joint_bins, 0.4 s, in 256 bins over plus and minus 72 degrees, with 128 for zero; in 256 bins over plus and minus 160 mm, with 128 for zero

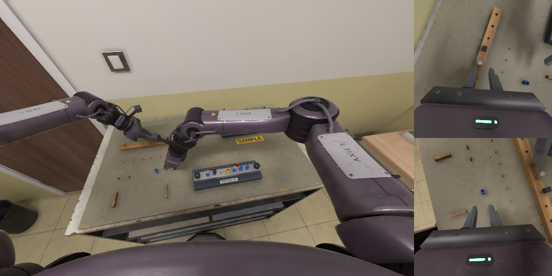R joints 87 9 -101 91 -49 0 -95, 437 165 94, 2 49 -87, 100 -7 -1, 26. L joints 101 54 -120 82 -44 28 -122, 589 268 99, 19 -47 -86, -93 -38 1, 26. Torso joints 797. Base. Head -2 50. Camera 135 1 624, 64 -2 -77, -3 -100 0

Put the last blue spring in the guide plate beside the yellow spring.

122 108 126 106 131 125 129 61 124 125 127 119 131 131 125 61 128 128 128 128 128 128
